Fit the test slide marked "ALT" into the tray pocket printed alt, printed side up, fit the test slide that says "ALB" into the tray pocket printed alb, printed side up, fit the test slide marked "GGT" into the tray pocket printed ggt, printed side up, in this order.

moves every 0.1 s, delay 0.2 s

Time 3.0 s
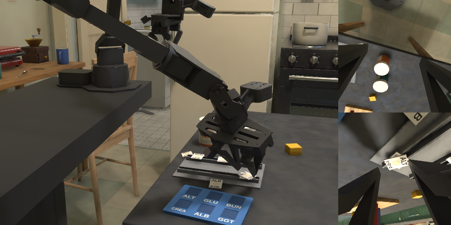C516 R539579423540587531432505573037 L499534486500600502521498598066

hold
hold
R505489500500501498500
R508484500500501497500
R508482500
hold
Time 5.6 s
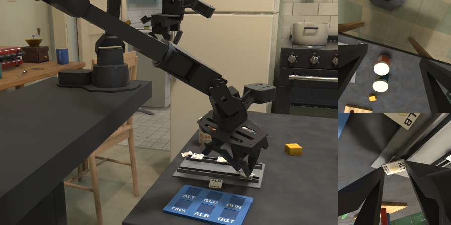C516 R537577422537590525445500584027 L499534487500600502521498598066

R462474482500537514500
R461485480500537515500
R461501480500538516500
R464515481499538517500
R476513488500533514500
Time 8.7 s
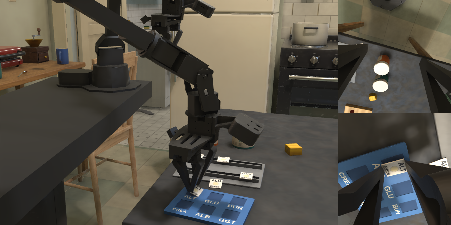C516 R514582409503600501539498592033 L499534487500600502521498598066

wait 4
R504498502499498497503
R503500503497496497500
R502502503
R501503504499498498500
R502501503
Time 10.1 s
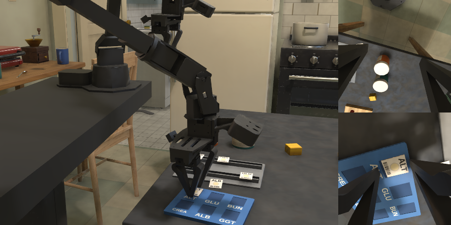C516 R514583409505600498536500593039 L499534487500600502521498598066

hold
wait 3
R502498500500500500504
hold
R502497500
R502496500
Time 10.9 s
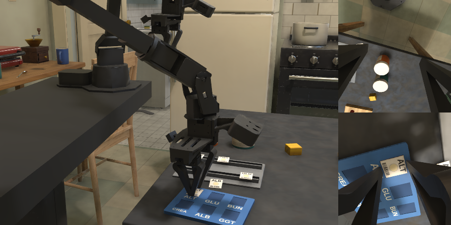C516 R514583409505600498536500593033 L499534487500600502521498598066

R502493501501501499503
R502491501
R502490501
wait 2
R502485501
R502481501501499498500
R504479503502495496500
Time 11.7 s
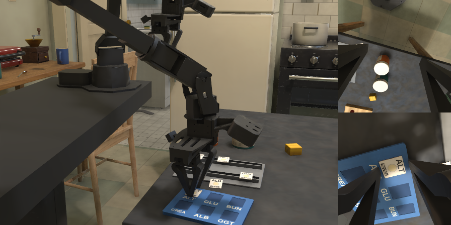C516 R514583409504600498536500593036 L499534487500600502521498598066

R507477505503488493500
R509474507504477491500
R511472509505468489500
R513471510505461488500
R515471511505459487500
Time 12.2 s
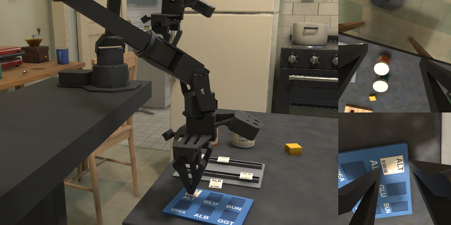C516 R514581410507600500520499598036 L499534487500600502521498598066

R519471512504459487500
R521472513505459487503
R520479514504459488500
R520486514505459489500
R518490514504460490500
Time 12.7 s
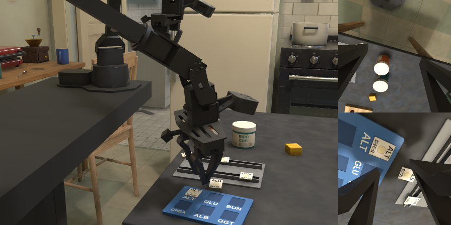C516 R517578414515598511458496591039 L499534487500600502521498598066

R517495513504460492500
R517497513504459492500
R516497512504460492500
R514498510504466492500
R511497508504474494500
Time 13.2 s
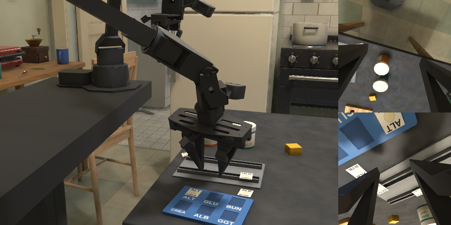C516 R522577418514596524412501548039 L499534487500600502521499598066

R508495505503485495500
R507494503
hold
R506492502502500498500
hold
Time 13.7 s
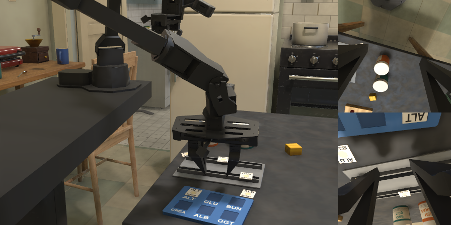C516 R524579420511595531402505520039 L499534487500600502521499598066

hold
R520494495498506499497
R534495488495511500500
R546497482492515501500 L501487500
R549496479491515501500
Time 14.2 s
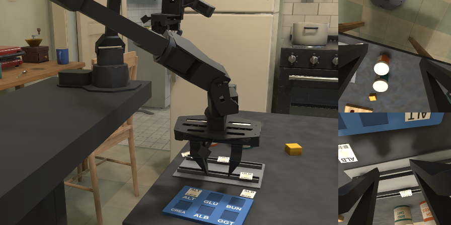C516 R526579420511595530403504523037 L499534487500600502521499598066

R538495484493511500500
R523493491
R512491497499502498500
hold
R506491502501500498497
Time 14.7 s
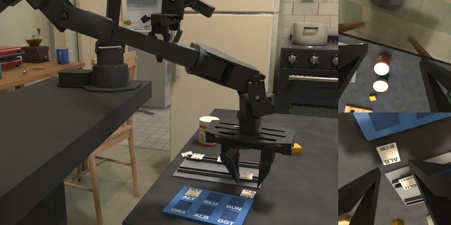C516 R539581414512598518407504538036 L499534487500600501521499598066

R507494502
R508499502
R507504501
R505508501501500499500
R505505501
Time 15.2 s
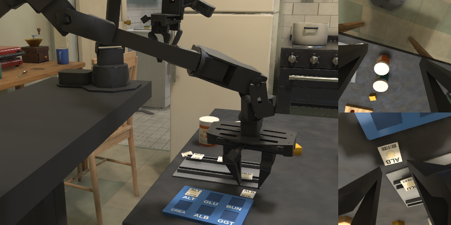C516 R539582414511598518407504538033 L499534487500600501521499598066

hold
hold
R504498501501500498467
hold
hold
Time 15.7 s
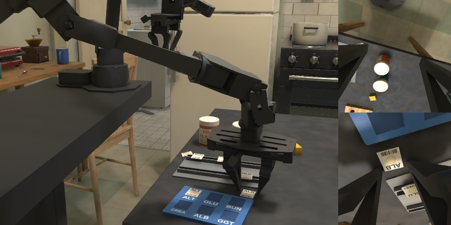C516 R539585414511598518407503538028 L499534487500600501521499598066

R502498502
R503488502501500498500
R506470503501500497500
R505458501503500496500
R500452499507499494500
R491448492514498491500
R475452478522498490500
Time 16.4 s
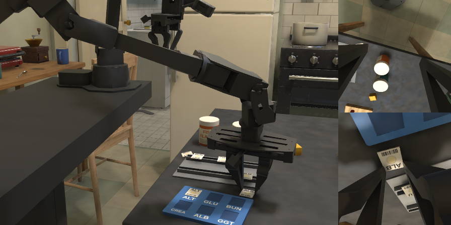C516 R539583413510598519407503538023 L499534487500600501521499598066

R461463465528498489500
R453478455531500489500
R456495459529502491500
R466509473525503496500
R480510488519504498500
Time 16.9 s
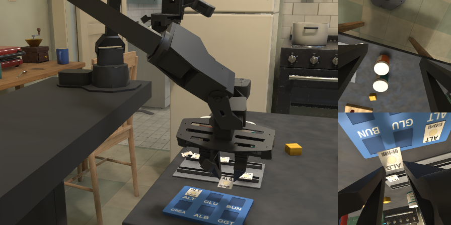C516 R524575403516586549404502529023 L499534487500600501521499598066

R492503499512503499500
hold
hold
R500497501
R500497501500500500507
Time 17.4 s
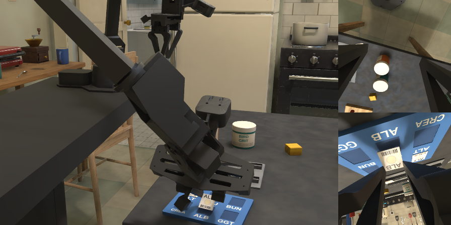C516 R517579398520574564405498532023 L499534487500600501521499598066

R498496502498499500500
R498498502496499501500
R499500503494499500500
R501499503494500499500
hold
